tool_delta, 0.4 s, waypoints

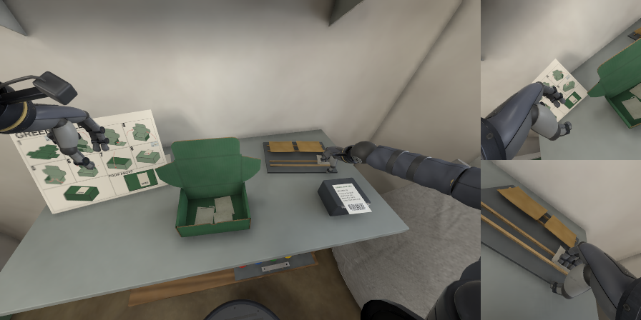R 379 562 529, 0 100 7, -1 -7 100, 36, tips 15 21 125, 21 72 125, 4 73 125, -13 73 121, -28 75 109. L -309 251 270, 0 100 0, 16 0 -99, 40, tips 15 -19 124, 24 -74 125, 6 -74 125, -10 -40 66, -21 -39 60. Base. Camera 1426, 0 70 71, 100 0 0

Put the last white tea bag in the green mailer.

R500507502497500500481t500506500i501493500m500493500r500493500l501493500 L500500500500500500501t500500500i500500500m500501500l500500500 B500500500
